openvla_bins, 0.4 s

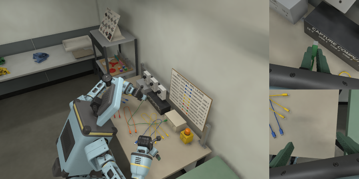R 122 431 1236, 30 58 76, 66 45 -60, 110. L 103 88 1809, 42 26 87, 79 37 -50, 13. Base. Camera 1310, -4 -78 -63

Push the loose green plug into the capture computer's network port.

128 128 128 128 128 128 255 165 170 73 130 172 163 0 128 128 128
